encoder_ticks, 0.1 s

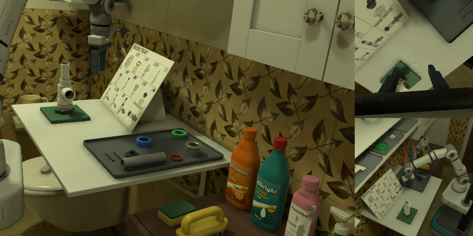R joints -47 24 90 0 66 78, 436 404 223, -1 1 -100, -51 -86 0, 59. Torso joints 549. Base. Camera 159 -966 525, 38 87 -31, 93 -37 9
1515,2323,3072,2054,2797,2930,59,549,0,0,2048

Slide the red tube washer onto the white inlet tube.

1575,2317,3114,2050,2762,2871,59,549,0,0,2048
